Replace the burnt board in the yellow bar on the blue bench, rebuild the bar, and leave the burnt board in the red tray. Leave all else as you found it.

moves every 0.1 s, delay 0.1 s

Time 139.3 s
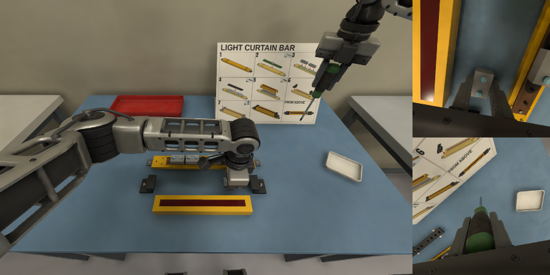C549 R585563355500600500589500454029e606516286 L518616305500600500502500600028e446556302 E498549

hold
hold
hold
L500498499
L500495499
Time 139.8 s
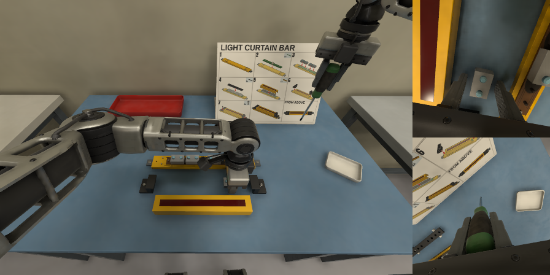C549 R585563355500600500589500454029e606516286 L518616305500600500502500600046e446556302 E498549

L500490500
L500485501
L498479504
L494474509
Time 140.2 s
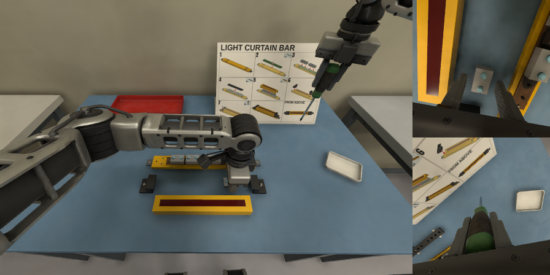C549 R585563355500600500589500454029e606516286 L518611305500600500502500600046e446553303 E498549

L487477519
L478487533
L474500539
L477509534
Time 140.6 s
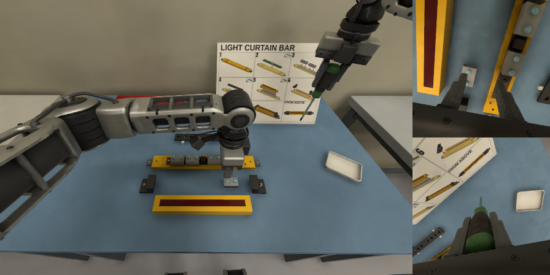C549 R585563355500600500589500454029e606516286 L511603316500600500502500600046e439549304 E498549

L485514522
L494517510
L499516502
L500512500e500503499
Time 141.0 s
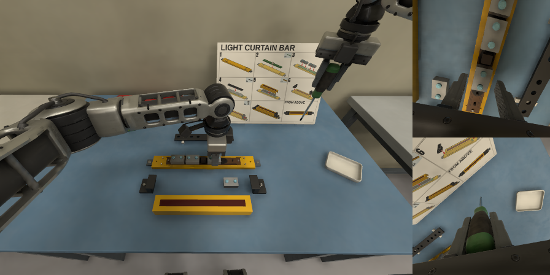C549 R585563355500600500589500454029e606516286 L506610324500600500502500600046e437551303 E498549

L500507500
hold
hold
hold
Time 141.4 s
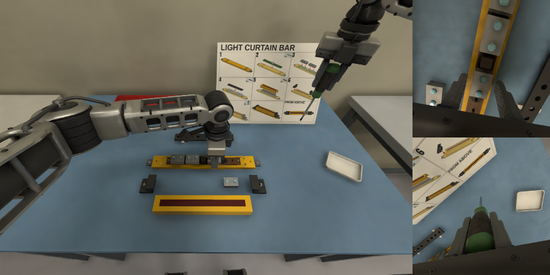C549 R585563355500600500589500454029e606516286 L506612324500600500502500600046e437551303 E498549

hold
L500501500500500500460
L500501500500500500460
L500500499500500500465
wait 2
